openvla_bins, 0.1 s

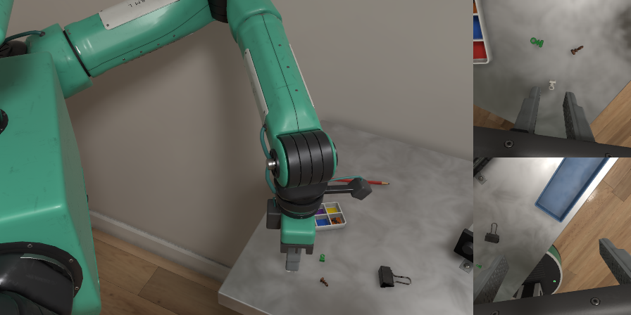R 329 145 559, 0 75 67, 32 63 -71, 110. L 91 158 794, 1 75 66, -7 66 -75, 28. Camera 692, 0 -75 -66

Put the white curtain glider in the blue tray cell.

128 128 128 128 128 128 255 128 132 131 128 128 128 65
